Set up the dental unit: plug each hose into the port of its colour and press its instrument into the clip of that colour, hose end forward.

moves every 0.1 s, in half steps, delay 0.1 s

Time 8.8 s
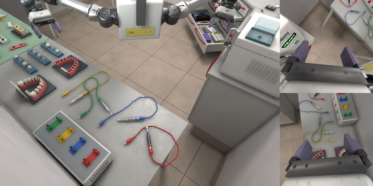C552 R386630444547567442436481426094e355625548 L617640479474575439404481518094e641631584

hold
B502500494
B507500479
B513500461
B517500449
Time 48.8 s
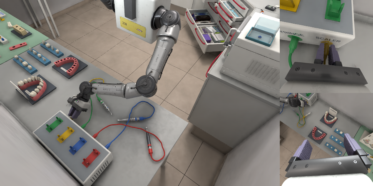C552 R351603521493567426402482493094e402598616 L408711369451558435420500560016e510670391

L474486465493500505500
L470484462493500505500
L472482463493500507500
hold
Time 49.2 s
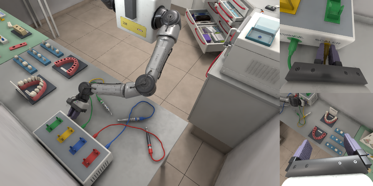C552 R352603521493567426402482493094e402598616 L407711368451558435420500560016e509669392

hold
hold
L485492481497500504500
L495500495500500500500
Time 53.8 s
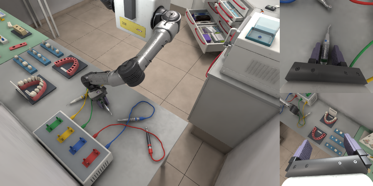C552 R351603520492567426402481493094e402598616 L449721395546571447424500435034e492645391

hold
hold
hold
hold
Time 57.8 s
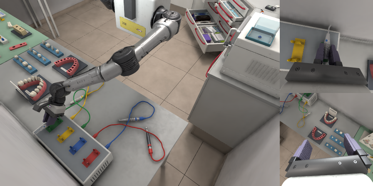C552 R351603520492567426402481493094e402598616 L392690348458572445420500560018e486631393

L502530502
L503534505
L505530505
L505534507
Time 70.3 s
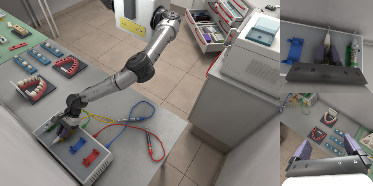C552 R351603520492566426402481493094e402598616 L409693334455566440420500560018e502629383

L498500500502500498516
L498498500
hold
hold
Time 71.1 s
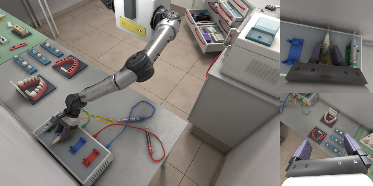C552 R351603520492567426402481493094e402598616 L409692334455566440420500560034e501628383

hold
L514472513
L528448527502502502500
L545444532506510515500
L555466534513518531516
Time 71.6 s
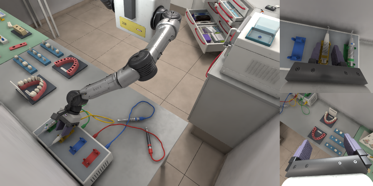C552 R351603520492566426402481493094e402598616 L413686338453566441421498561034e511622379

L561482533517522545500
L563490533515524551500
L565494534511524553500
L569492534507522552500
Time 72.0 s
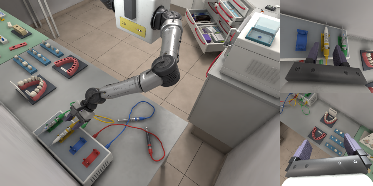C552 R351603520492566426402481493094e402598616 L425682344426552457436469571050e539631374

L573492533504522547500
L574492531499522540500
L574492529494522534500
L576494531491524527500
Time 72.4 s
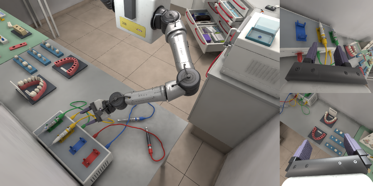C552 R351603520492566426402481493094e402598616 L438680350410530469458452577050e558646377

L578496532486524520500
L578498530483524513500
L576498529481524507500
L574498531478524500500
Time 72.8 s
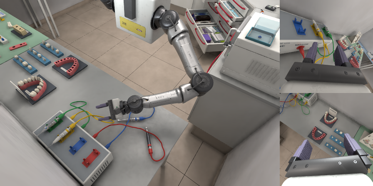C552 R351603520492567426402481493094e402598616 L456679357402513484480456587050e580659388

L576502531475524492500
L576506531474524485500
L574516529474522477500
L572526529475520471500
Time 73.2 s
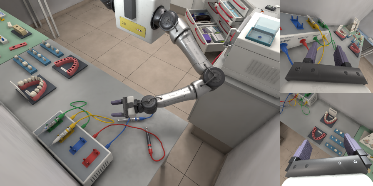C552 R351603520492566426402481493094e402598616 L472680364402519498493473596050e593650392

L571536526477518468500
L569546524480514464500
L563556521482508460500
L556562518484504461500
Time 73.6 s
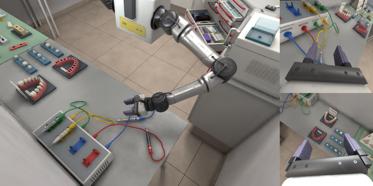C552 R351603520492566426402481493094e402598616 L486688369409542504500490600050e600638394

L548568514488496463500
L545572512492492466500
L537562510495488471500
L527548507498488477500
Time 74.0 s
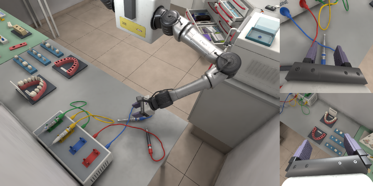C552 R351603520492567426402481493094e402598616 L495700372421562499497498600050e601636395

L514526502498492487500
hold
hold
L500500500
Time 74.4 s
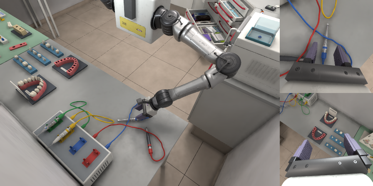C552 R351603520492567426402481493094e402598616 L499707373428570493491500600050e601636395

L496506499500500500480
L480526499e475510481
L462548497500498500500e454524470
L458550497
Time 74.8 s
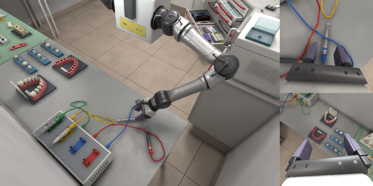C552 R351603520492567426402481493094e402598616 L496710373429570493491500600050e600637394

L470544499
L484536497
L492530497
L496518499
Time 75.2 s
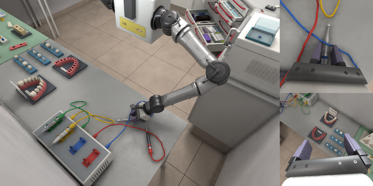C552 R351603520492567426402481493094e402598616 L490720372429570493490500600030e591643389

hold
hold
L500500500500500500470
L500500500
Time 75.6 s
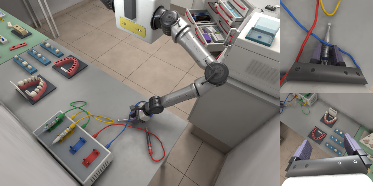C552 R351603520492567426402481493094e402598616 L490721372429570493490500599030e591644389

hold
hold
hold
hold
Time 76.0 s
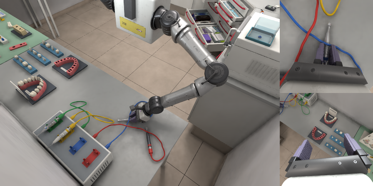C552 R351603520492567426402481493094e402598616 L490721372428570493490500599017e591644389

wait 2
L520496501500498498500
L542494503
L560492504500498498500
L566492503
L567492501
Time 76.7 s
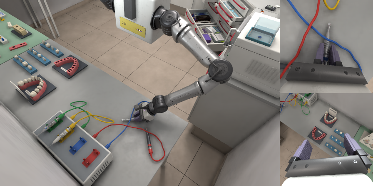C552 R351603520493567426402481493094e402598616 L499720373430570492489500599017e598639393

L565494501500502500500
L555496501500506498500
L541498499500508500500
L521498497500506500500
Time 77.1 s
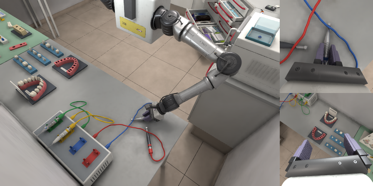C552 R351603520493567426402481493094e402598616 L512718373430571494491500600017e605635398

L508500499
hold
hold
L534498492499504492500
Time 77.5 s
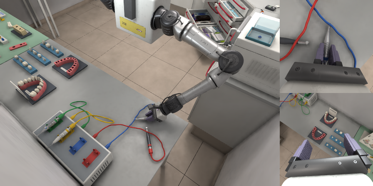C552 R351603520492567426402481493094e402598616 L514718373430571495493500600017e606635399

L566494483500508486500
L570484473501508484500
L546474467502506488500
L504464456501506494500
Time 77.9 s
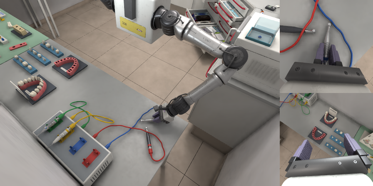C552 R351603520493567426402481493094e402598616 L526715368437577499498500600017e611631403

L470456452
L441450451500500502500
L426448457499492504500
L413448463499480504500
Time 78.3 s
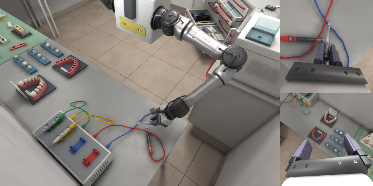C552 R351603520492567426402481493094e402598616 L518707360436577499499500600017e608632400

L402446471499472504500e454498460
L398446478497466504500
L400446481498464502500
L401448485500462500500
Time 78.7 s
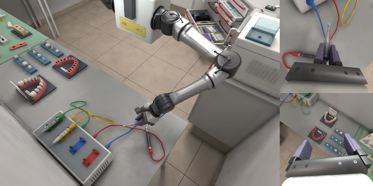C552 R351603520492567426402481493094e402598616 L495695354437576483475501597017e596632390

L401448485502460500500
L398452482500460502500
L398458480500460502500
L399464476500462500500
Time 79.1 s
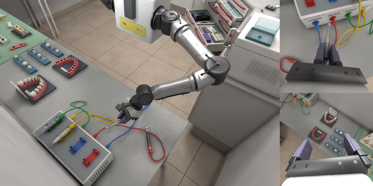C552 R351603520492567426402481493094e402598616 L474685350444576467450500586017e578633381

L400472469500464500500
L400482458500468502500e387502470
L401492450497470504500e386502478
L406500443495474505500
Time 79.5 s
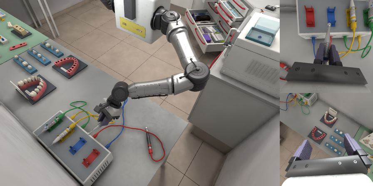C552 R351603520492567426402481493094e402599616 L453681342452575454431500572017e555634375

L411508438493478507500
L416518433493482507500
L419520431493484507500
L434524438
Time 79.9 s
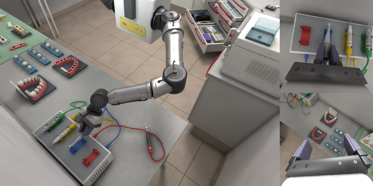C552 R351603520492567426402481493094e402598616 L437683330456571445422499562017e538637374

L454524451e433512513
L479516470498500500500e462502508
hold
hold
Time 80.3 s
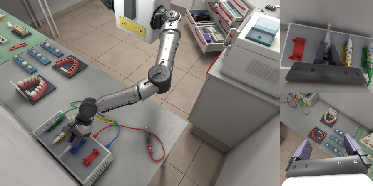C552 R351603520492567426402481493094e402598616 L428687322457570443420500560017e523640377

hold
L500510498
L500520498
L502526498
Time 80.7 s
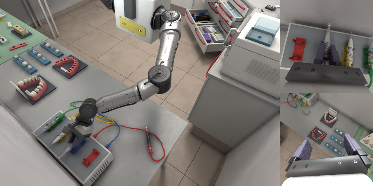C552 R351603520492567426402481493094e402598616 L428689322457570443420500560017e523641377

L502526500
L502534502
L503538507
L505534507
